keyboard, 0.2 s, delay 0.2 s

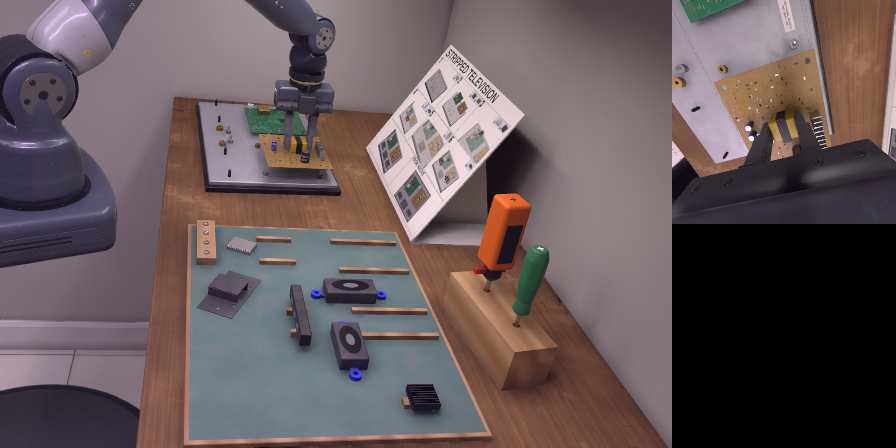R 2 555 1323, 0 100 0, 98 0 21, 33. Base. Camera 635, 7 48 87, 99 -14 0

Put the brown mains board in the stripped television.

> a1 f4 w2 x33
